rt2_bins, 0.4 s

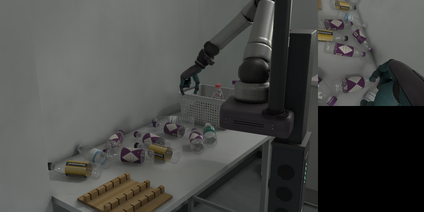R 426 -210 984, 3 -8 -100, 82 57 -2, 28, tips 15 17 124, 15 76 125, 7 44 74, -10 40 66, -22 39 59. Base. Camera -303 1418 1453, 46 -84 -29, -88 -48 -2

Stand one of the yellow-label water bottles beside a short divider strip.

0 155 197 105 132 131 183 181 128 128 128 128 128 128 128 128 128 128 128 128 128 128 128 128 128 128
